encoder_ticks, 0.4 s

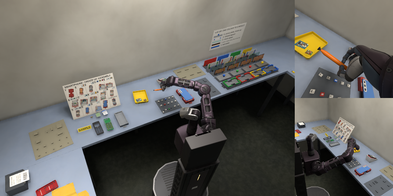R joints 119 20 -102 81 87 -69 70, 591 6 961, 1 15 -99, 100 -4 0, 2, tips 16 26 91, 17 44 92, 5 37 53, -9 36 47, -18 35 43. Torso joints 459. Base. Camera -691 563 2276, 66 -22 -72, -30 -95 1
3403,2270,883,2971,3033,1262,2841,2,16,26,91,17,44,92,5,37,53,-9,36,47,-18,35,43,459,0,0,2048

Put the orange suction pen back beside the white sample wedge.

3403,2271,883,2971,3033,1263,2841,1,18,31,89,17,39,89,5,37,53,-9,36,47,-18,35,43,459,16,-105,2081
